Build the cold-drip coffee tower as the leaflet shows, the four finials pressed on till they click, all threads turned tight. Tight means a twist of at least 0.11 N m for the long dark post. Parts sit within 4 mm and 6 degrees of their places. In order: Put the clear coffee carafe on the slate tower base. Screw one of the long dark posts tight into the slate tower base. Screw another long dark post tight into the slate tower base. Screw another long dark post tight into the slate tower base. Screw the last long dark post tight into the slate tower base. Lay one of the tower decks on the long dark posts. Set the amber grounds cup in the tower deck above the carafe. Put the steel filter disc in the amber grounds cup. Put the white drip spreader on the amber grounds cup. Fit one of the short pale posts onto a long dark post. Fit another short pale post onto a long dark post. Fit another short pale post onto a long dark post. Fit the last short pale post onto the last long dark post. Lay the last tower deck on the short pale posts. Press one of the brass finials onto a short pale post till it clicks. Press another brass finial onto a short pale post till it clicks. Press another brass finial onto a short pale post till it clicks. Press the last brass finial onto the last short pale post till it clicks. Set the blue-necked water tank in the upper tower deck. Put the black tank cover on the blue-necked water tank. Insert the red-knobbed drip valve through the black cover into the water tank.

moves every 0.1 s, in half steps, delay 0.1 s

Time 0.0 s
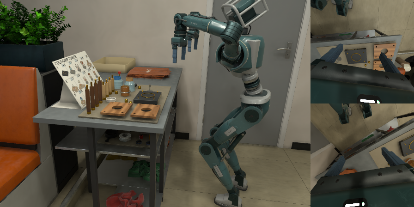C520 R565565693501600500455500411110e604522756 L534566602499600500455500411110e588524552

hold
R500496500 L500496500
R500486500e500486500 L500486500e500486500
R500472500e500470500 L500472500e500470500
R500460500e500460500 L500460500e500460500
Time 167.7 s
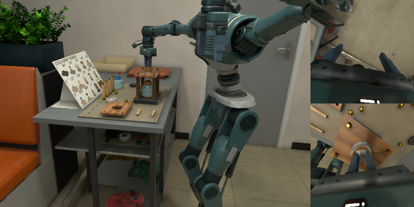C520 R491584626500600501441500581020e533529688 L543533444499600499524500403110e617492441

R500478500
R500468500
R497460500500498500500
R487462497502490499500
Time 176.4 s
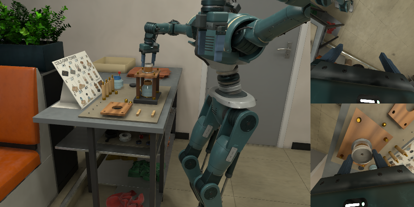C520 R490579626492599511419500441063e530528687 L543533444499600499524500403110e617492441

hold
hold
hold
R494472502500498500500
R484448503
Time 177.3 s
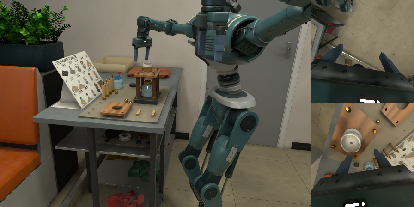C520 R477572628494600508423501437063e526528685 L543533444499600499524500403110e617492441

R387546517496488495500
R386546519496486498500
R386546519496486498500
R387548520496486498500e440514446
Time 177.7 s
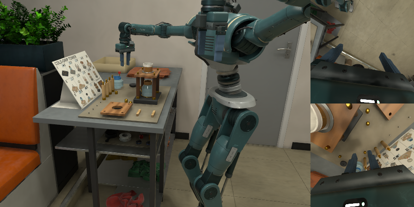C520 R453581632497600504429501429030e515532677 L543533444499600499524500403110e617492441

R390548518496486498500e438510437
R396548518496488498500
R421548513497492500500
R451542509498494501500
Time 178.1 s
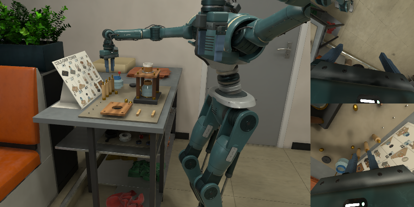C520 R430592635501600500436501423030e502535663 L543533444499600499524500403110e617492441

R478524505
R493510501
hold
hold
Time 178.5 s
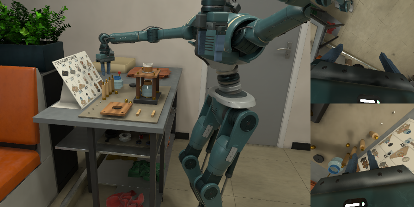C520 R425596636501600499438500422030e498537657 L543533444499600499524500403110e617492441

hold
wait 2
R500520497
R502538496
R502542496
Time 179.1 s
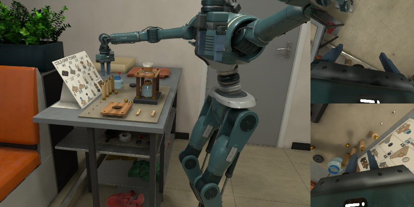C520 R426600635500600499438500422030e498539657 L543533444499600499524500403110e617492441

R499538498
R500530500
R500522500
R500510500
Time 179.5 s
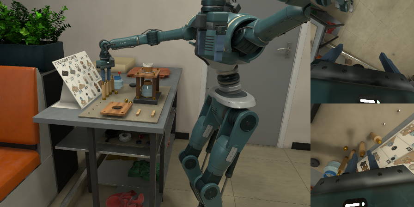C520 R426607635500600499438500422030e498541655 L543533444499600499524500403110e617492441

hold
R500500500500500500470
hold
hold
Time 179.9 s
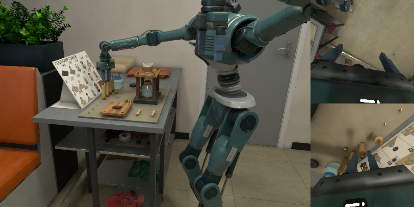C520 R426608635500600499438500422025e498542655 L543533444499600499524500403110e617492441

hold
hold
hold
hold
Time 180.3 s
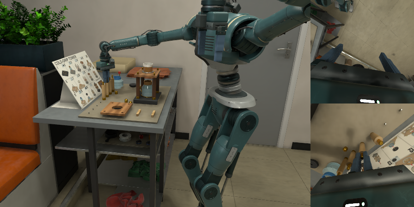C520 R426608635500600500438500422009e498542655 L543533444499600499524500403110e617492441

hold
R500480500
R500458500
R500432500
R500412500
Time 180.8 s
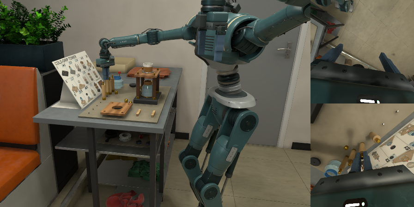C520 R426602635500600500438500422009e498540656 L543533444499600499524500403110e617492441

R500392500
R503382500
R510382500
R521386501500498500500
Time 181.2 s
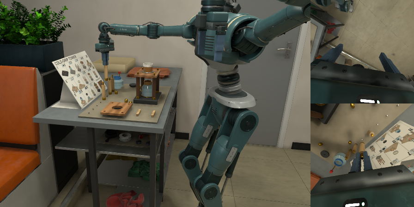C520 R426578635500600500438500422009e498531658 L543533444499600499524500403110e617492441

R554406502502494499500
R588434503500492497500
R610460505499490498500
R620480508499490498500
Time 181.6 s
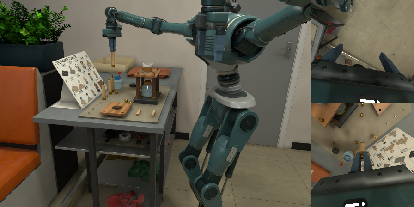C520 R440559636500600500442500419009e504525666 L543533444499600500524500403110e617492441

R622490506499488498500
R625492504499488498500
R625490504499488496500
R623490505499488496500
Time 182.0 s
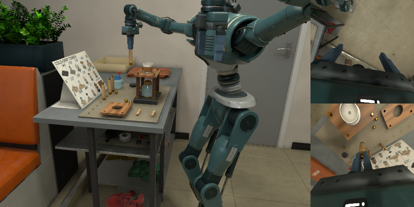C520 R467556638499600500449500414009e521525682 L543533444499600500524500403110e617492441

R622492504499488498500
R622492504499490498500
R609498504499490498500
R591508503497490497500
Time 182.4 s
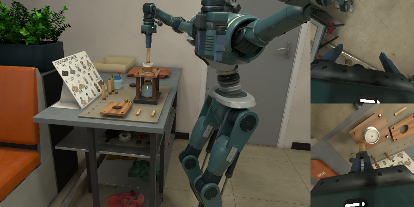C520 R494554639499600500456500410009e540524691 L543533444499600500524500403110e617492441

R561524502e554506512
R534534501500498497500
R513522500
R503508500
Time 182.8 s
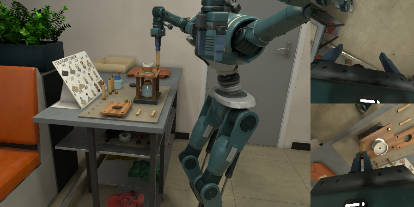C520 R505559640500600500460501408009e553525693 L543533444499600499524500403110e617492441

hold
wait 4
R498500501
R498504504
R497506505500500503500
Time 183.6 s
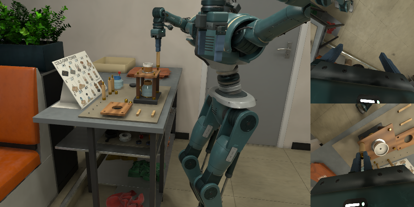C520 R505559640501600500460500408009e554525694 L543533444499600499524500403110e617492441

R498508504
R501508502
R500508500
R500500500
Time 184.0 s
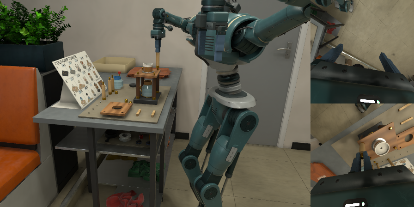C520 R505560641499600500460500408009e556525694 L543533444499600499524500403110e617492441

hold
hold
hold
hold
hold
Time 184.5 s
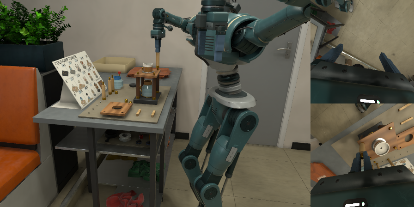C520 R505560641499600500460500408009e556525694 L543533444499600499524500403110e617492441

R500494500
R500488500
R500490500
hold
hold
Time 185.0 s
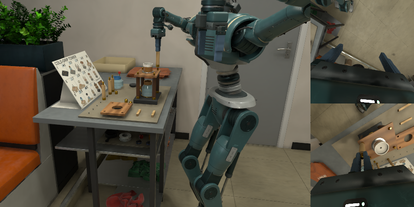C520 R505559641499600500460500408009e555525694 L543533444499600499524500403110e617492441

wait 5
R500504500
R500506500
R500508500
R500510500
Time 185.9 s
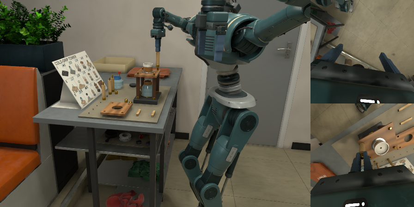C520 R505560641499600500460500408009e555525694 L543533444499600499524500403110e617492441

R500510500
R500500500
hold
hold
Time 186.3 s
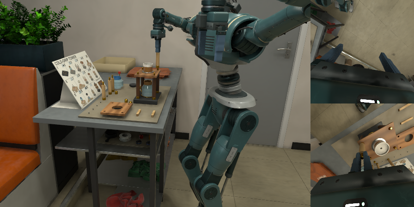C520 R505560641499600500460500408009e556525694 L543533444499600499524500403110e617492441

hold
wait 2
R500494500
R500488500
R500490500
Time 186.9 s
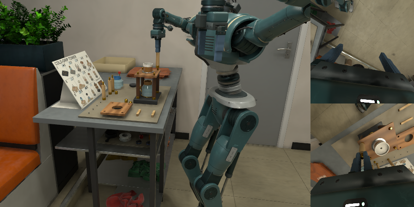C520 R505560641499600500460500408009e555525694 L543533444499600499524500403110e617492441

R500496500502500499500
hold
hold
hold
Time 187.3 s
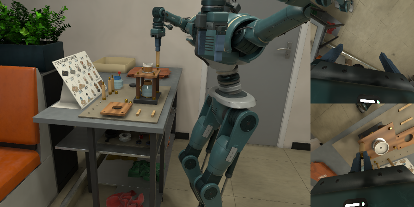C520 R505559641500600501460501408009e554525694 L543533444499600499524500403110e617492441

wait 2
R500502500
R498504501
R498506501498500501500
R500508500
R501510502
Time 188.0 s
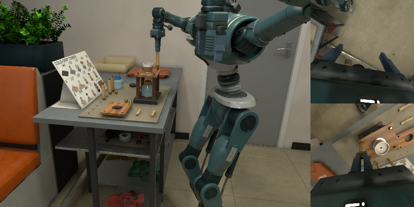C520 R504559641500600500460500408009e555525694 L543533444499600499524500403110e617492441

R501510502
R500500500
hold
hold
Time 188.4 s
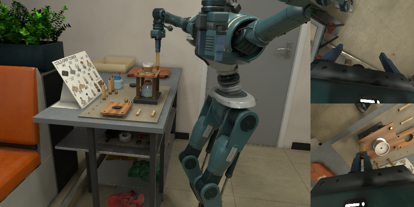C520 R505560641499600500460500408009e556525694 L543533444499600499524500403110e617492441

hold
hold
hold
R500494500
R500488500
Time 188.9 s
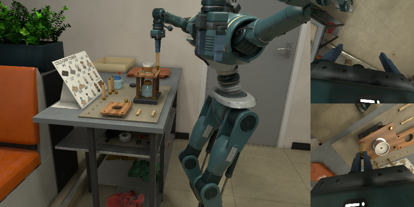C520 R505560641499600500460500408009e556525694 L543533444499600499524500403110e617492441

R500490500
hold
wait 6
R503504500501500502500
R504506499
